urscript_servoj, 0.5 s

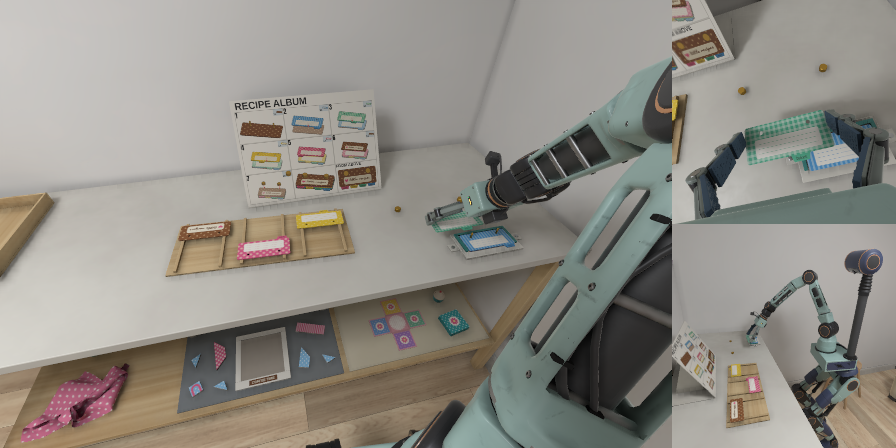R joints 54 24 23 113 38 22 -75, 551 -231 73, 57 7 -82, 13 -99 0, 128. Torso joints 237. Base. Camera 3 127 579, 73 -7 -68, -10 -99 0
servoj([0.9369, 0.4261, 0.3970, 1.9702, 0.6652, 0.3832, -1.3129])
rq_move(19)
set_torso([0.237])
set_base([0.000, 0.000, 0.0000])

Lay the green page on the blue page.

servoj([1.0293, 0.5379, 0.3705, 1.8398, 0.6310, 0.4567, -1.3992])
rq_move(30)
